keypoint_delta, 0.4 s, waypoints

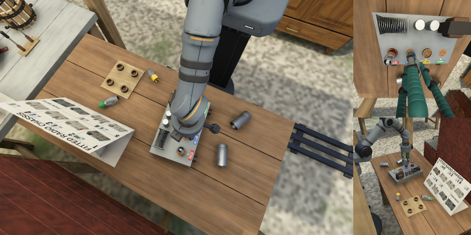R 13 684 152, 1 100 0, -42 0 91, 39. Base. Camera 820, -4 95 30, 100 4 0

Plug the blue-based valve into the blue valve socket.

R497513498498499508507501489
